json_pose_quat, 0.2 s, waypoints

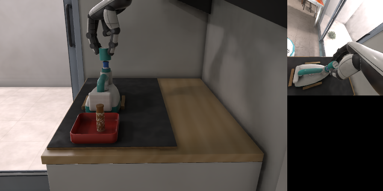R 709 -41 996, 0 0 -100, -4 100 0, 31, tips 22 41 176, 34 92 178, 9 95 178, -14 61 80, -31 59 72. Base. Camera 84 -648 1157, 76 54 -36, 58 -81 1
{"arm": {"position": [0.709, -0.041, 0.996], "rotation": [0.003, -0.021, 1.000, 0.002], "gripper": 0.031, "thumb": [0.022, 0.041, 0.176], "index": [0.034, 0.092, 0.178], "middle": [0.009, 0.095, 0.178], "ring": [-0.014, 0.061, 0.080], "little": [-0.031, 0.059, 0.072]}, "base": [0.000, 0.000, 0.000]}

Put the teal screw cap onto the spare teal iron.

{"arm": {"position": [0.707, -0.043, 0.988], "rotation": [0.002, -0.021, 1.000, 0.002], "gripper": 0.016, "thumb": [0.024, 0.062, 0.170], "index": [0.032, 0.081, 0.175], "middle": [0.009, 0.083, 0.174], "ring": [-0.015, 0.061, 0.080], "little": [-0.030, 0.059, 0.073]}}
